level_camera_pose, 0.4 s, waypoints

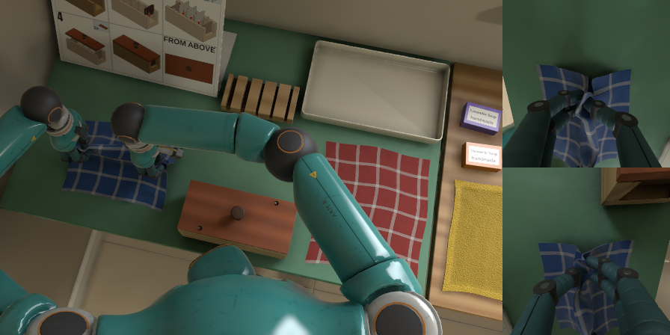R -225 1057 358, 0 100 1, -22 1 -98, 0, tips 0 -7 146, 12 7 147, -12 7 148. L -394 1058 395, 0 100 2, 22 -2 98, 0, tips 0 3 144, 12 -11 145, -12 -8 147. Base. Camera 1121, -1 95 31, 100 1 0
R444764339500600501478501402000t500500500i500500500m500500500 L402764349500600502522498598000t500500500i500500500m500500500 B500500500

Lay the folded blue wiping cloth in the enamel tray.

R444727339500600501478501402000t500519490i500485493m500483492 L402728348500600501522499598000t500486493i500507497m500514495
